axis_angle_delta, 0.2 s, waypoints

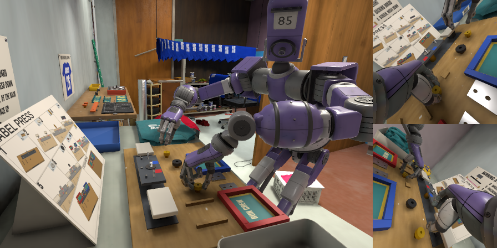R 599 -104 97, 35 7 -93, 70 64 31, 45, tips 15 17 124, 24 77 125, 6 77 125, -10 40 66. L 618 125 42, 0 0 -100, -76 65 0, 20, tips 14 -27 124, 24 -61 126, 7 -63 125, -10 -43 55. Base. Camera 954 562 390, -53 -80 -29, -84 54 3

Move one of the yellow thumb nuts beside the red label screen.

right position: -1.3 3.7 -1.0; rotation: 0.23 0.00 0.97 3.1; gripper: 4.6; thumb: 0.0 0.0 0.0; index: 0.0 0.0 0.0; middle: 0.0 0.0 0.0; ring: 0.0 0.0 0.0
left gripper: 2.4; thumb: 0.0 0.2 0.0; index: 0.0 -0.2 0.0; middle: 0.0 -0.3 0.0; ring: 0.0 0.1 0.0
base: 0.0 0.0 0.0
